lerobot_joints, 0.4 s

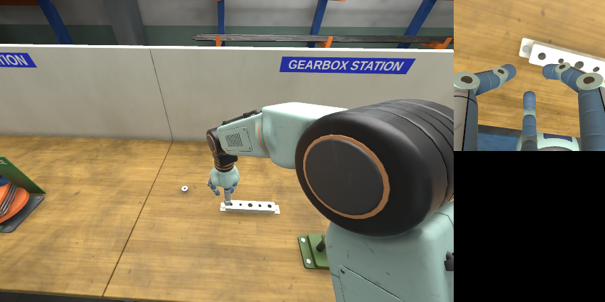R joints -29 24 96 -6 54 138, 431 243 102, -1 -1 -100, -26 -96 1, 38, tips 0 -27 147, 23 13 147, -23 13 146. Torso joints 250. Base. Camera 58 215 646, 75 4 -66, 6 -100 0
{"j1.pos": -29.2, "j2.pos": 23.6, "j3.pos": 95.7, "j4.pos": -5.7, "j5.pos": 53.8, "j6.pos": 137.6, "grip.pos": 27, "thumb_x.pos": 0.0, "thumb_y.pos": -27.2, "thumb_z.pos": 146.5, "index_x.pos": 23.4, "index_y.pos": 13.5, "index_z.pos": 146.5, "middle_x.pos": -23.0, "middle_y.pos": 13.4, "middle_z.pos": 146.1, "t1.pos": 250.1, "forward.pos": 0.0, "left.pos": 0.0, "turn_left.pos": 0.0}

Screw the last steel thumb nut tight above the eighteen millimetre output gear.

{"j1.pos": -33.9, "j2.pos": 34.0, "j3.pos": 80.5, "j4.pos": -6.2, "j5.pos": 58.6, "j6.pos": 125.4, "grip.pos": 27, "thumb_x.pos": 0.0, "thumb_y.pos": -27.1, "thumb_z.pos": 146.5, "index_x.pos": 23.2, "index_y.pos": 13.0, "index_z.pos": 146.3, "middle_x.pos": -23.2, "middle_y.pos": 13.4, "middle_z.pos": 146.1, "t1.pos": 250.1, "forward.pos": -0.2, "left.pos": -0.1, "turn_left.pos": 0.0}
